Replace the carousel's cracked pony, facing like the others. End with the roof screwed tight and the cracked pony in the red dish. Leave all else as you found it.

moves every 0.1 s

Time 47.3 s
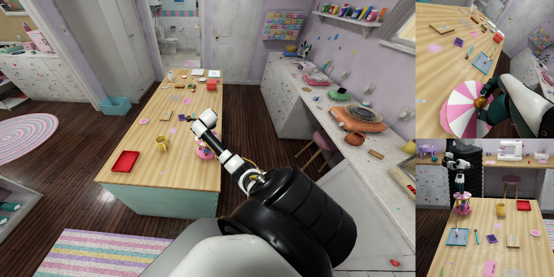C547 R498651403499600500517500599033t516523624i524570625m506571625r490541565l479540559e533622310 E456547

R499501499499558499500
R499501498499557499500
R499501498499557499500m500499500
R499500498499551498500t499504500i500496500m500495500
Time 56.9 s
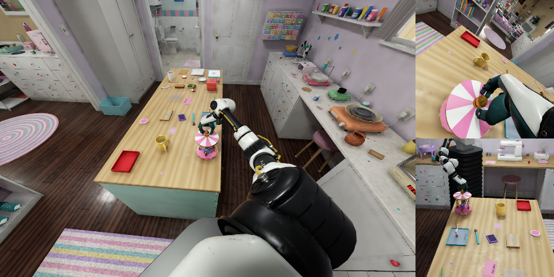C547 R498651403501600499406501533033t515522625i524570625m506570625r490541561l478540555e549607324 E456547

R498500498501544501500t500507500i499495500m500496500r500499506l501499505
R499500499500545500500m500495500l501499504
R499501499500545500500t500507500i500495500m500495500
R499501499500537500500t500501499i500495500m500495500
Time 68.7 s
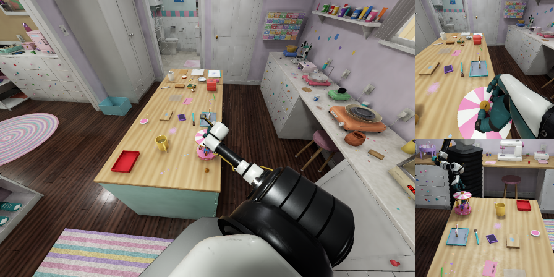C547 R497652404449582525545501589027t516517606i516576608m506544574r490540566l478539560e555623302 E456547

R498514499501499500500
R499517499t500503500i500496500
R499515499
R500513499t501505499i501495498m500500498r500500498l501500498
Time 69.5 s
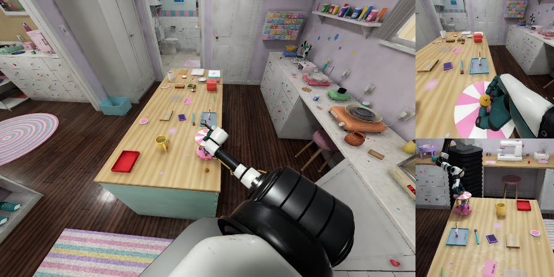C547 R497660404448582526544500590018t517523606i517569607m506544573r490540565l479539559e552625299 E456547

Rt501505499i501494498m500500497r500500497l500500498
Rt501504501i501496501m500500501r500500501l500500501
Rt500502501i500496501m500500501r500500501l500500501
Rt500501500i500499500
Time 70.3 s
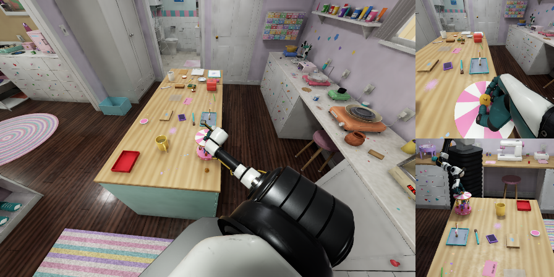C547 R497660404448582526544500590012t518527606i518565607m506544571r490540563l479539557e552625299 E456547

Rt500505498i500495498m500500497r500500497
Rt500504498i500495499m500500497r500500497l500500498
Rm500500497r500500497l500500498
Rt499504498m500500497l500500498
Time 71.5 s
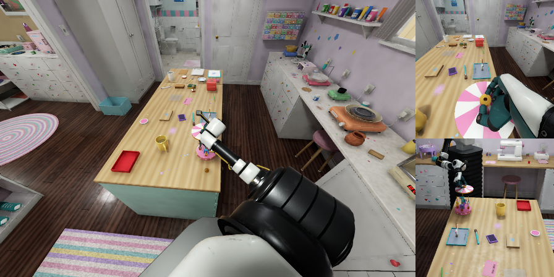C547 R490644403448582526544500590013t517527607i517565608m506545563r490542556l478542551e549624302 E456547

R446502489t500506497i501493497
R445514489t500507497i501492496
R449524489t500508497i502491496
R455533490t500509496i502490495
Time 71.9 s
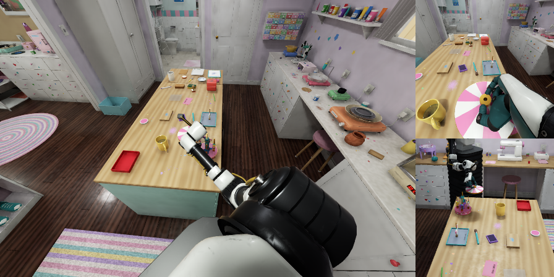C547 R469648398448582525544500590013t517527607i518565608m506545563r490543556l478542551e524630297 E456547

R462542491
R469548493
R476553494
R483555496
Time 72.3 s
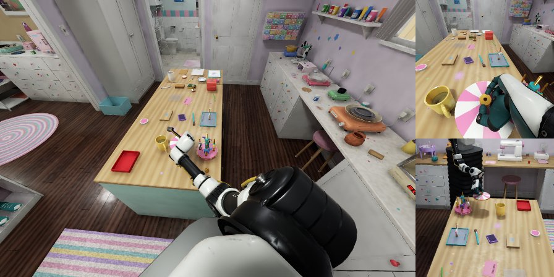C547 R455667396449582525544500590013t517527607i518565607m506545563r490543556l478542551e512630293 E456547

R489556497
R493555498500501500500
R497548499
R500537499
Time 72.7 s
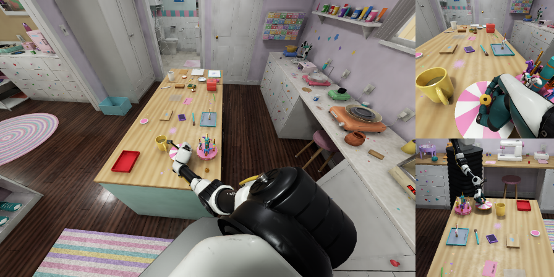C547 R451689395449582525544500590013t517527607i518565607m506545563r490543556l478542551e505627296 E456547

R502526500501500500500
R502519500
R501512500500500500500
Rt500506497i501493497
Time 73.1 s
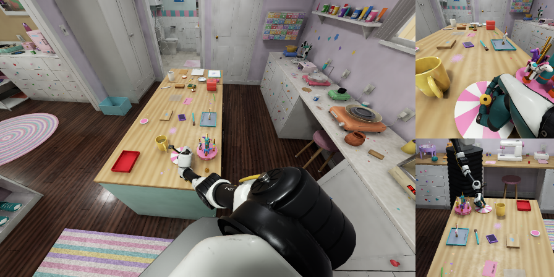C547 R452697395449582526544500590013t517528607i518565607m506545563r490543556l478542551e503624300 E456547

Rt500503498i501495498
Rt500504498
Rt500505497i501493497
Rt499504498i500495498
R500502499t500501499i500498499
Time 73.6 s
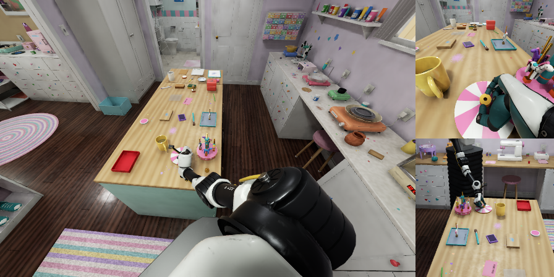C547 R452697395449582525544500590013t518527607i518565607m506545563r490543556l478542551e503624300 E456547

Rt500499500i500501500
Rt500496500i500503500
Rt499494501i500505500
Rt499494500i499507500m500499505r500498504l500499504
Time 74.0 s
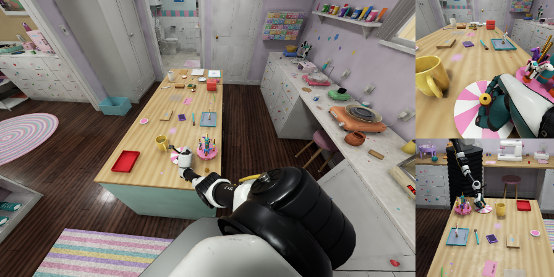C547 R452698395449582525544500590020t517523607i517569607m506545563r490543556l478542551e503624300 E456547

Rt499497500i499504500m500498507r500499503l500499503
Rm500498507r500498506l501498506
R500499499m500500506r500500504l500499503
R500491500m500500504r500500504l500500503
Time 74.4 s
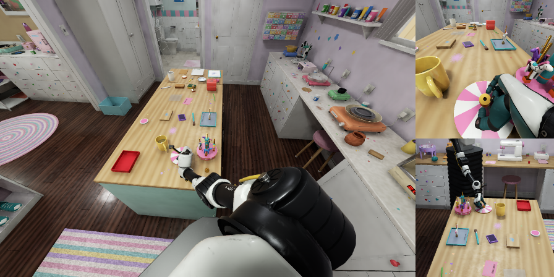C547 R452697395449582525544500590022t517521607i517572607m506543572r490541562l478539557e503624300 E456547

R500482499501499499500m500500503r500500502l500500502
R501480499506498497500r500500502
R504484499511496494500t501506499i501495500r500499503l501499502
R507486501514494491500
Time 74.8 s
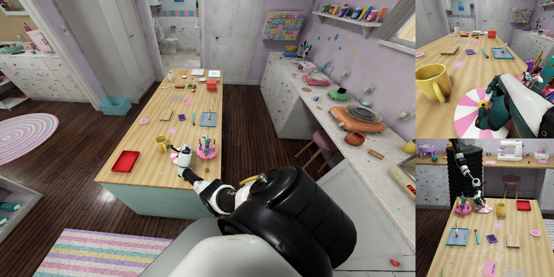C547 R453690395453582532540488591018t517524606i517570607m506543574r490541565l478539559e507628295 E456547

R508486501514493490500t500504500i500495501
R509486501514493489500t500502500i500496500
R509487501513494488500i500497500
R510487502512494487500t500502500
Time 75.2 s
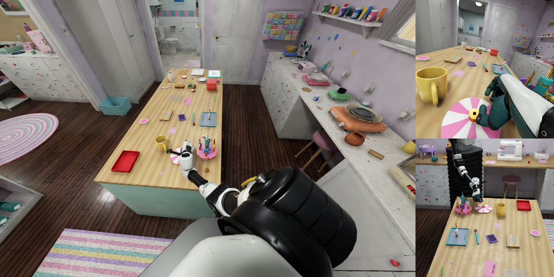C547 R458684397463582543528465590012t517527606i517565608m506543574r490541566l479539560e513630293 E456547

R510487502511493486500t500499500
R510488502510493485500t500502499i501496499m500500499r500500499l500500499
R510488503510493485500t500502500i500499500m500500501r500499500l500501500
R510488503508494484500t500503499i500497499m500501500r500500499l500500499
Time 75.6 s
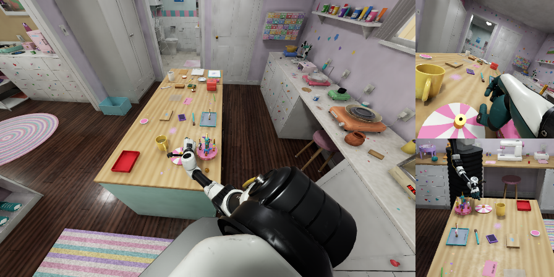C547 R463678398476582552510449585009t517529606i518563607m506543574r490540566l478539559e518631292 E456547

R510487503507494483500t500501500i499502500m500500501r500500501l500500501
R510488502506494483500
R511488503505493483500
R511488504503493483500l501500500
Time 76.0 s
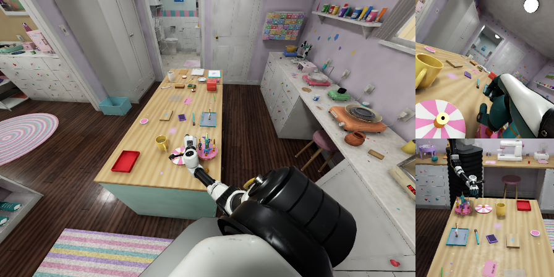C547 R468673400491582557488443581009t517530606i518565607m506543574r490540567l478539560e522632291 E456547

R511489504502494483500r500500499
R511489503501494482500
R511488503500494481500
R511488504498493482500
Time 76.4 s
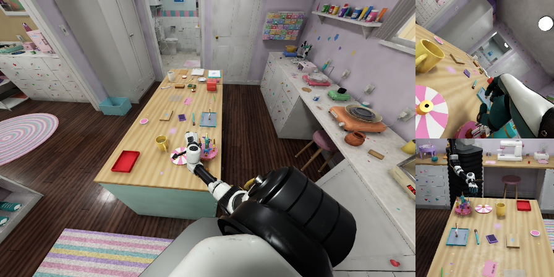C547 R473668402507582557467448579009t517530606i518565607m506543574r490540566l479539560e524632291 E456547

R511489504497493482500
R511489504496494482500
R511489504495494482500
R512489505493493482500
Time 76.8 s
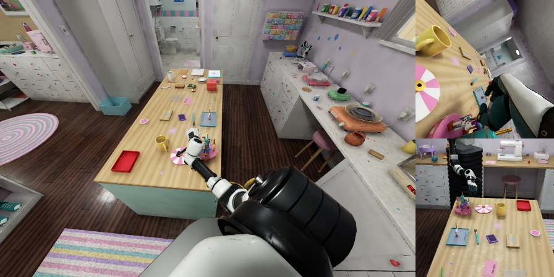C547 R478663404522582553449463578009t517530606i518565607m506543574r490540566l479539560e524632293 E456547

R512490504492493483500
R512490504491494484500
R512490505491494485500
R512492505490493486500
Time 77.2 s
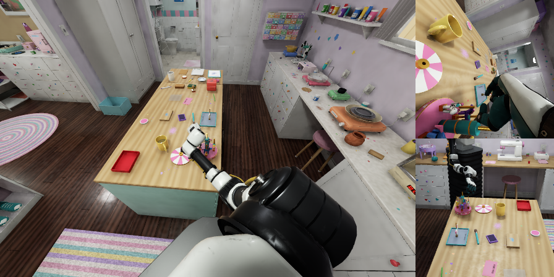C547 R484659406535582545436486576009t517530606i518565607m506543574r490540566l479539560e524629298 E456547

R511497504490494488500
R508505503492496491500
R503512501
R501510499
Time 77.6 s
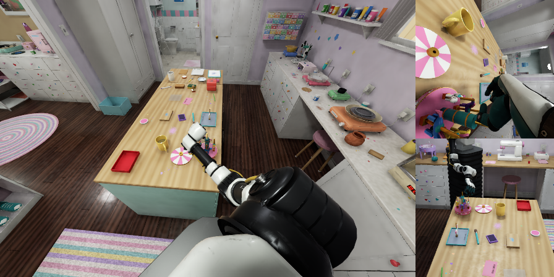C547 R487661407541582540432499573009t517530606i518565607m506543574r490540566l479539560e523627302 E456547

R500504499500500499500
hold
R499500499500500500500
hold
R499504497
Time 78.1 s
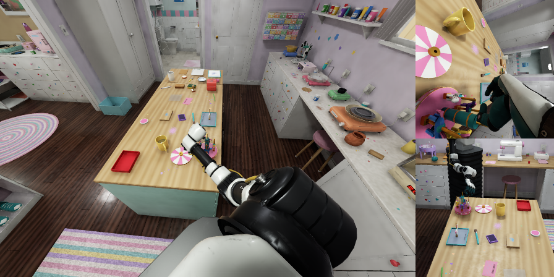C547 R487662407542582540432500573009t517530606i518565607m506543574r490540566l479539560e523627302 E456547

R499510493
R499515492499500500500
R499516495
R499514498
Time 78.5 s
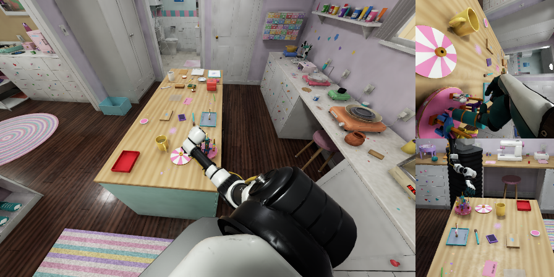C547 R487667405542582539432500573009t517530606i518565607m506543574r490540566l479539560e523628300 E456547

R499511499
R499507500
R500503500
hold
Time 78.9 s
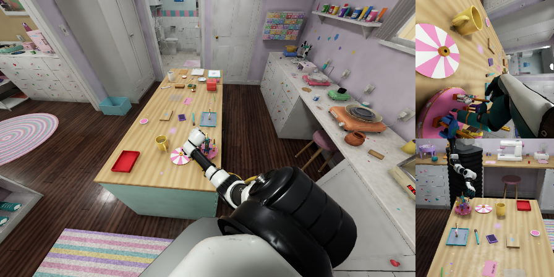C547 R487670405542582539432500573009t517530606i518565607m506543574r490540566l479539560e522628300 E456547

R500501499
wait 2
Rt500502499i500498499m500500498r500500499l500500499
Rt500504500i500496500m500501500r500500501l500501500
Rt500504501i500496501r500500501l500501500
Ri500496501m500500501l500500501
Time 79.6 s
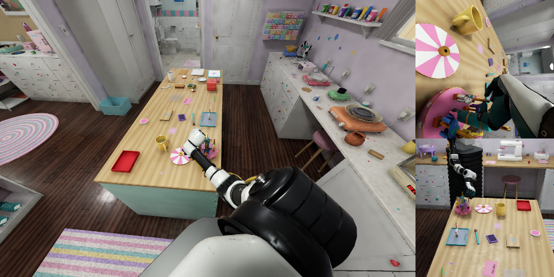C547 R487670405542582539432500573005t517533606i518562608m506544574r490540566l479540560e522628300 E456547

Rt500502500i500495500
Rt500502500i501495500
Ri501495500r500500499
Rt500497500i500495500
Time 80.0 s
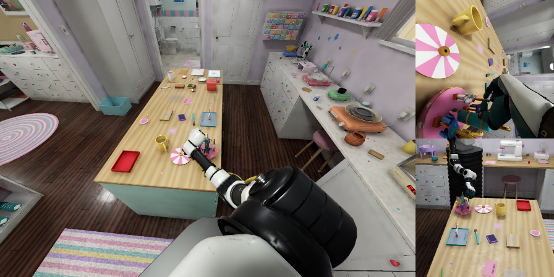C547 R487670405542582539432500573000t517535606i519556608m506543574r490540567l479539560e522628300 E456547

Ri500495500
Rt500502499i500498498m500500499l500500499
Rt501505499i501498498m500500497r500500497l500500497
Rl501500497
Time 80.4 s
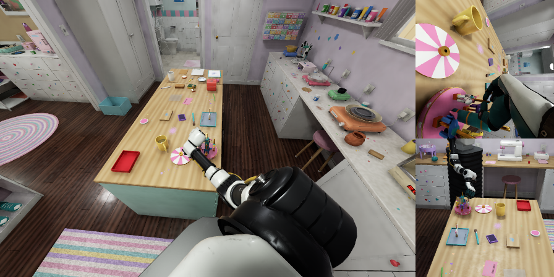C547 R487670405542582539432500573000t517535606i519553607m507543573r490540565l478539559e522628300 E456547

Rt500502499m500500497r500500497
Rm500500497r500501497l501501498
Ri500498499
Rm500500498l500501498
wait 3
R499500499
hold
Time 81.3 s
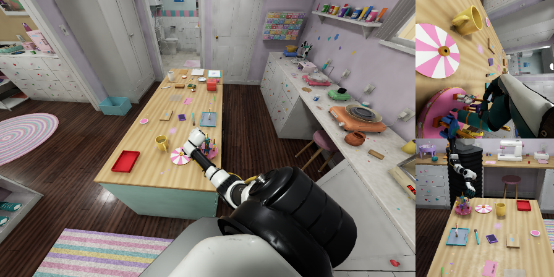C547 R487670405542582539432500573000t517536606i519553607m507543568r490541561l479541555e522628300 E456547

Rt500502499r500501499
Rm500501499
hold
Ri500497499l500500499
R500497499
R500491500t500503500m500500499
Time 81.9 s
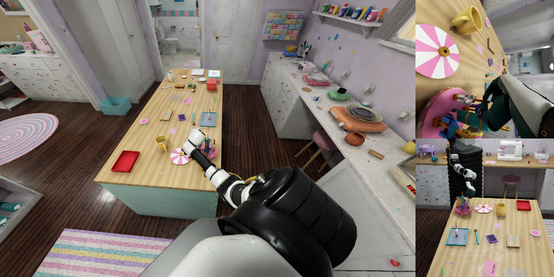C547 R487669405542582539432500573000t517536606i519553608m507544567r490542560l479541554e522628300 E456547

R500486500t500503499
R499484500
R498482501500497500500
R496478504500491500500
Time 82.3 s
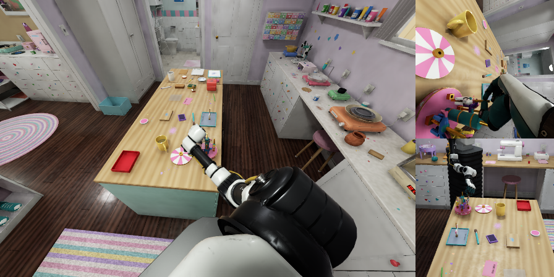C547 R486662405540582540429500571000t517536606i519553608m507544566r490542560l479540554e523628301 E456547

R493473509500486500500
R490471514500482500500
R487471518500481500500
R486471520500481500500i501496498r500500499
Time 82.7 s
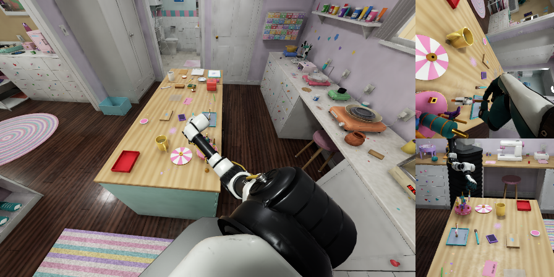C547 R482650412530582549414500551000t517536606i519552608m507544566r490542560l479540554e526624308 E456547

R486475518500482501500
R488480515500485501500
R492487510500490501500
hold
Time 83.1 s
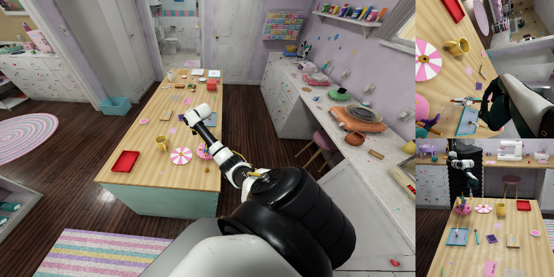C547 R477642418519582554406500534000t517536606i519552608m507544566r490542559l479540554e525618316 E456547

R500499500500499500500
hold
hold
B500500501
B503500508
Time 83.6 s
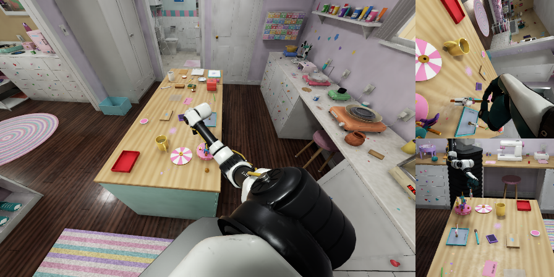C547 R477642418519582554406500534000t517536606i519552608m507544566r490542559l479540554e525617316 E456547

B508499520
B513499534
B518499547
B523499558
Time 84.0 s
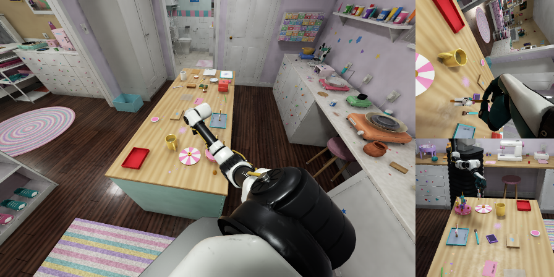C547 R477642418519582554406499534000t517536606i519552608m507544566r490542559l479540554e525617317 E456547

B526499566
B527499572
B527499573
B527499571
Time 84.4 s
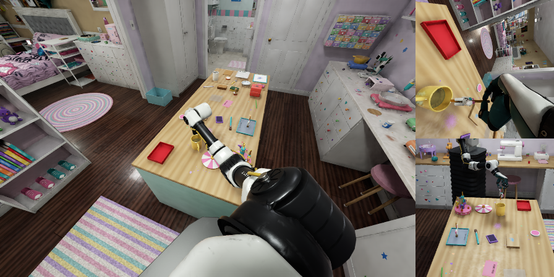C547 R477643418519582554406500534000t517536606i519552608m507544566r490542559l479540554e525617316 E456547

B526499567
B522500559
B518501549
B513501537
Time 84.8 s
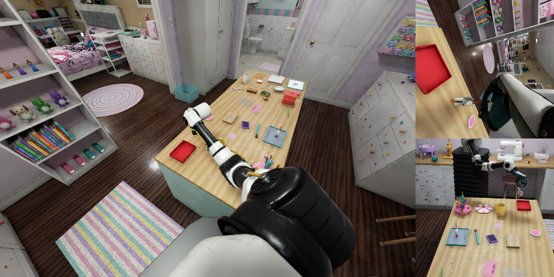C547 R477643416519582553406500534000t517536606i519552608m507544566r490542559l479540554e525618313 E456547

B508500522
hold
hold
hold
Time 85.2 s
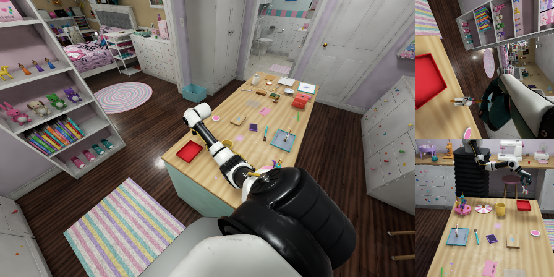C547 R477642416519582554406500534000t517536606i519552608m507544566r490542559l479540554e525618314 E456547

hold
hold
R499500498
hold
hold
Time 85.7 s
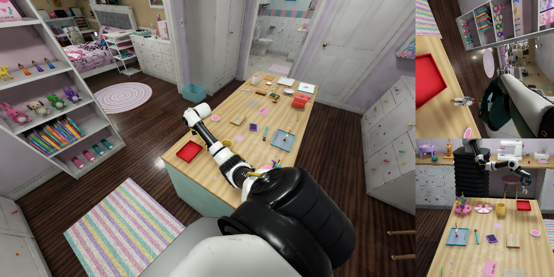C547 R476642416519582554406500534000t517536606i519552608m507544566r490542559l479540554e525618314 E456547

hold
R502515497
R504530495500499500500
R505540494
R504540495501499500500
